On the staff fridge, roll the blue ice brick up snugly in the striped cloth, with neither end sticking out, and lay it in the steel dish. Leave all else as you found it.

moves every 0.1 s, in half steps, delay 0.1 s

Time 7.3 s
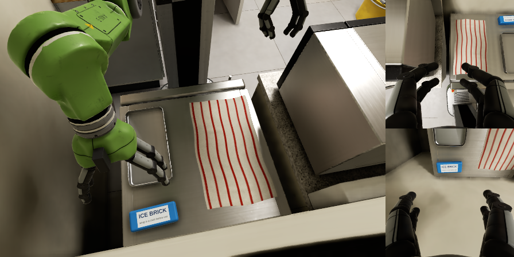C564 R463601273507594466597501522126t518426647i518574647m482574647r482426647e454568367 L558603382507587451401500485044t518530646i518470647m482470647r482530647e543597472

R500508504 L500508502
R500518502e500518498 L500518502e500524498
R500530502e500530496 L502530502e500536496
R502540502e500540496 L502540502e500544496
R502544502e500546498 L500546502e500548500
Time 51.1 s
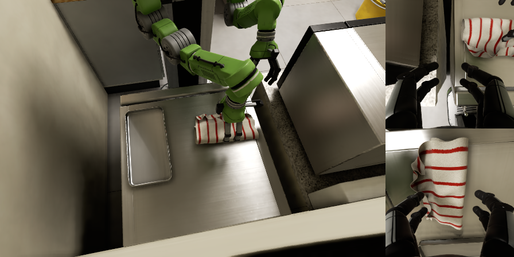C564 R526664337499600500512500401098t518443647i518557647m482557647r482444647e483629394 L560659382508586450401500485044t518530647i518470647m482470646r482530647e543653472

hold
hold
hold
R500516502
R500534500500498500500e498520500
R498546500e495522506
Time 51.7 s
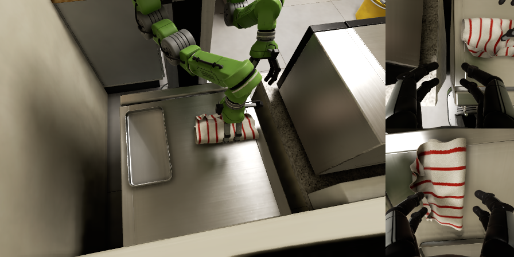C564 R526665337500600500511500401098t518443647i518557647m482557647r482444647e483631394 L560659382508586450401500485044t518530647i518470647m482470646r482530647e543653472

R498548500e495520508
R498542502e495524506
R498532502
R498520502
hold
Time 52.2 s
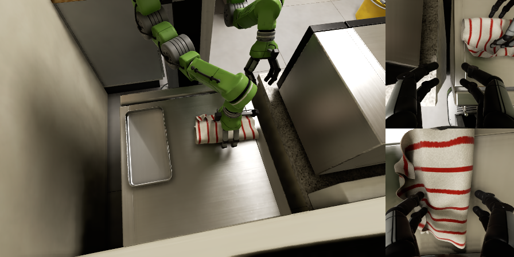C564 R526677336500600500512500401098t518443647i518557647m482557647r482444647e482637395 L560659382508586450401500485044t518530647i518470647m482470646r482530647e543653471

hold
Rt500504500i500498500m500498500r500502500
Rt500510500i500493500m500493500r500507500
Rt500513500i500489500m500489500r500511500
Ri500489500m500489500r500511500
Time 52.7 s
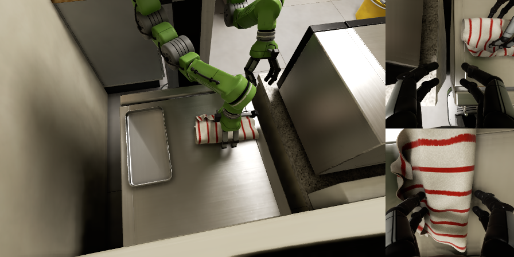C564 R526678336500600500512500401092t518447647i518555647m482555647r482446647e482637396 L560659382508586450401500485044t518530647i518470647m482470646r482530647e543653471

Ri500489500m500489500r500511500
Rt500503500i500489500m500489500r500511500
Rt500503500i500488500m500488500r500512500
Rt500506500i500495500m500495500r500505500
Rt500508500i500495500m500495500r500500499
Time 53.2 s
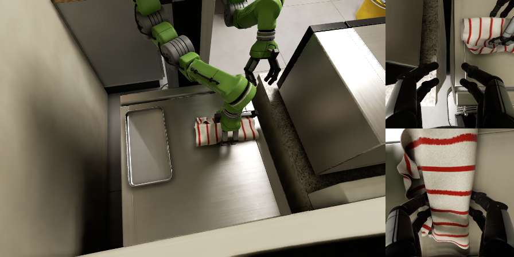C564 R526678336500600500512500401066t518457647i518539647m482540647r482459647e482637396 L560659382508586450401500485044t518530647i518470647m482470646r482530647e543653471

Rt500506500
Rt500500499
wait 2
Rt500501500i500495499m500495499r500501500
Rt500501500m500494499r500501500
Ri500499499m500498499
